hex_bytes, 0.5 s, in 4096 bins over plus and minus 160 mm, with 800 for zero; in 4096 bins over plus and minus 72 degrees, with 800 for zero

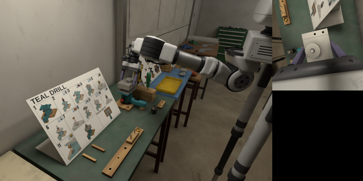R -30 430 919, -20 90 -40, -89 0 45, 80. Base. Camera 593, 3 47 88, 100 -5 0

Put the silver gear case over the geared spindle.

7C07F788E8008008005D3800800800
